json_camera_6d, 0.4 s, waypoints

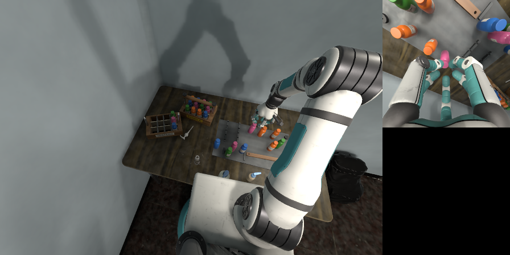R 400 -36 908, -1 52 86, -83 -48 28, 28, tips 0 -22 146, 21 -7 146, 13 18 147, -13 18 146, -21 -7 146. Base. Camera 923, 0 -52 -86
{"arm": {"position": [0.400, -0.036, 0.908], "rotation": [-0.551, 0.712, -0.435, -0.834, -0.476, 0.278], "gripper": 0.028, "thumb": [0.000, -0.022, 0.146], "index": [0.021, -0.007, 0.146], "middle": [0.013, 0.018, 0.147], "ring": [-0.013, 0.018, 0.146], "little": [-0.021, -0.007, 0.146]}, "base": [0.000, 0.000, 0.000]}

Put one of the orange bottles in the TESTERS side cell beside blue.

{"arm": {"position": [0.456, -0.018, 0.924], "rotation": [-0.620, 0.670, -0.408, -0.785, -0.532, 0.319], "gripper": 0.029, "thumb": [0.000, -0.021, 0.146], "index": [0.021, -0.007, 0.146], "middle": [0.012, 0.018, 0.146], "ring": [-0.013, 0.017, 0.146], "little": [-0.021, -0.007, 0.147]}, "base": [0.000, 0.000, 0.000]}
